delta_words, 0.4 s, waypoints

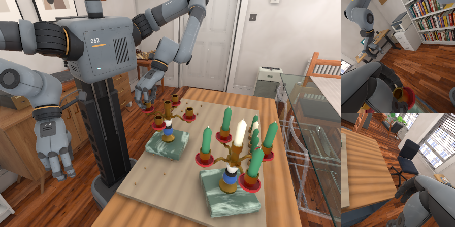R -287 387 357, 0 100 1, 34 1 -94, 49, tips 16 14 123, 27 80 125, 6 80 124, -13 40 67. L -98 352 650, 1 100 0, 69 -1 72, 32, tips 17 -23 123, 26 -71 125, 6 -71 124, -13 -40 67. Base. Camera 567, -1 53 85, 100 1 0

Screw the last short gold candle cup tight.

R left 1 near 1 tipaway 0 open 1t500500500r500500500 L left 2 up 1 tipnear 1 ccw 12 open 1t500500500i500501500m500501500r500500499 B500500500
